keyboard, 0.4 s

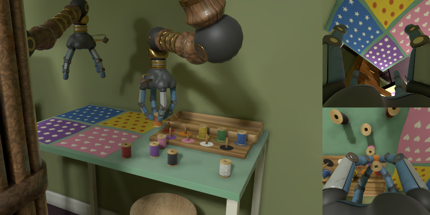R -11 332 1086, 0 100 -1, -31 1 95, 28, tips 0 -24 177, 24 0 178, 0 24 177, -24 0 178. L -355 216 1372, 0 100 0, 89 0 -45, 195, tips 0 110 179, 110 0 179, 0 -110 179, -110 0 179. Base. Camera 1232, 0 27 96, 100 0 0

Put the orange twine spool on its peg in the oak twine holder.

R> d49 f1 w37 x15 middle 0 1 1
